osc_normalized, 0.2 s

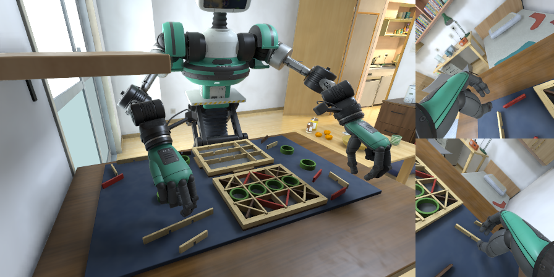R 652 -253 68, 7 4 -100, 94 34 8, 19, tips 15 30 124, 24 64 125, 7 64 125, -10 40 66, -21 39 60. L 659 223 83, 8 2 -100, -95 -30 -8, 19, tips 15 -30 124, 23 -63 125, 6 -64 125, -10 -40 66, -21 -39 59. Base. Camera 1014 -281 384, -89 21 -40, 23 97 -1

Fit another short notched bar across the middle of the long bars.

[0.042, -0.046, -0.035, 0.000, 0.000, -0.052, 0.61, 0.000, 0.000, 0.000, 0.000, 0.000, 0.000, 0.000, 0.000, 0.000, 0.000, 0.000, 0.000, 0.000, 0.000, 0.000, 0.000, 0.000, 0.000, 0.000, 0.000, 0.000, 0.60, 0.000, 0.000, 0.000, 0.000, 0.000, 0.000, 0.000, 0.000, 0.000, 0.000, 0.000, 0.000, 0.000, 0.000, 0.000, 0.000, 0.000, 0.000]
